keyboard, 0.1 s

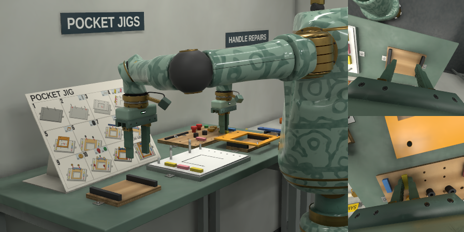R 188 449 2043, 0 100 0, -63 0 -78, 13. L -102 352 1357, 0 100 0, -63 0 -78, 50. Base. Camera 479, 0 19 98, 100 2 0

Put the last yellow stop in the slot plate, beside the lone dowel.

R> r12 s3 x4
